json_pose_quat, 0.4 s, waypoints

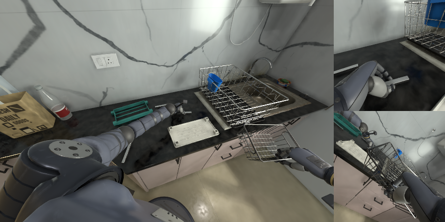R 512 -276 361, 25 14 -96, 67 69 28, 0, tips 14 50 123, 21 47 125, 4 53 125, -12 46 120, -27 49 109. L 714 236 201, 34 -47 -82, -81 -59 0, 1, tips 15 -35 124, 16 -59 125, 6 -43 73, -10 -40 65, -21 -39 59. Base. Head 30 46. Camera 120 41 845, 60 35 -72, 51 -86 0
{"right": {"position": [0.512, -0.276, 0.361], "rotation": [0.091, 0.379, 0.914, 0.114], "gripper": 0.000, "thumb": [0.014, 0.050, 0.123], "index": [0.021, 0.047, 0.125], "middle": [0.004, 0.053, 0.125], "ring": [-0.012, 0.046, 0.120], "little": [-0.027, 0.049, 0.109]}, "left": {"position": [0.714, 0.236, 0.201], "rotation": [0.140, 0.849, -0.431, 0.270], "gripper": 0.001, "thumb": [0.015, -0.035, 0.124], "index": [0.016, -0.059, 0.125], "middle": [0.006, -0.043, 0.073], "ring": [-0.010, -0.040, 0.065], "little": [-0.021, -0.039, 0.059]}, "base": [0.000, 0.000, 0.000], "head": [0.532, 0.800]}

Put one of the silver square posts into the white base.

{"right": {"position": [0.512, -0.276, 0.362], "rotation": [0.092, 0.379, 0.914, 0.116], "thumb": [0.016, 0.061, 0.118], "index": [0.021, 0.043, 0.123], "middle": [0.004, 0.048, 0.123], "ring": [-0.012, 0.045, 0.120], "little": [-0.027, 0.048, 0.109]}, "left": {"position": [0.713, 0.235, 0.221], "rotation": [0.132, 0.848, -0.438, 0.268], "gripper": 0.000, "thumb": [0.017, -0.052, 0.118], "index": [0.018, -0.044, 0.120], "middle": [0.006, -0.043, 0.069], "ring": [-0.010, -0.040, 0.061], "little": [-0.020, -0.039, 0.055]}, "head": [0.529, 0.799]}
